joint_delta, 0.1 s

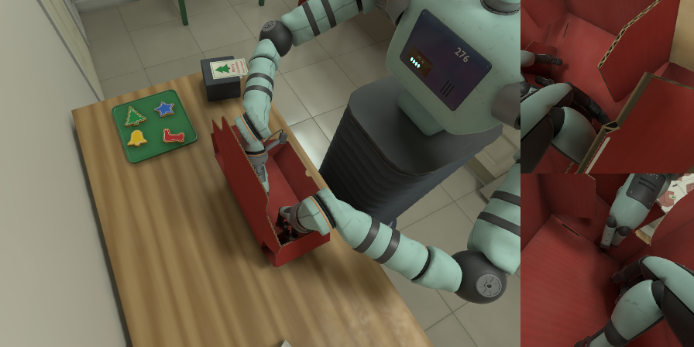R joints 58 29 -58 82 87 -62 0, 501 3 33, 0 0 -100, 33 94 0, 56, tips 11 -6 103, 13 89 104, 5 36 62. L joints 48 39 -50 97 81 -85 -19, 494 124 33, 31 32 -89, 0 94 33, 0, tips 15 -32 91, 16 -45 91, 6 -37 53. Torso joints 294. Base. Camera 680 285 759, -25 -41 -87, -89 44 5

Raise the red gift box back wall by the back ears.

R522547509584516463578504t502496501i500501499m500500500 L501498498495500499499500t501483487i504516489m500500500 B500500500
